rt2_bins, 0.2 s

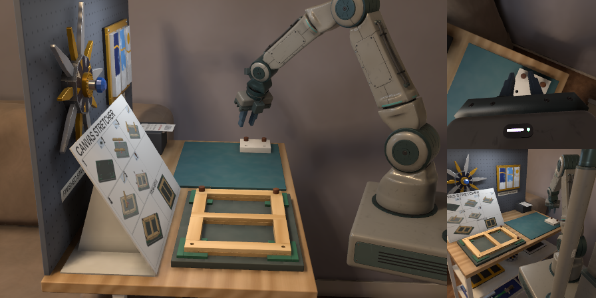R 583 -240 893, 34 -32 -89, -68 -73 0, 28. Camera 60 1344 1386, 33 -88 -33, -93 -36 2

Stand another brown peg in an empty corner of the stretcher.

0 128 126 120 128 127 124 189
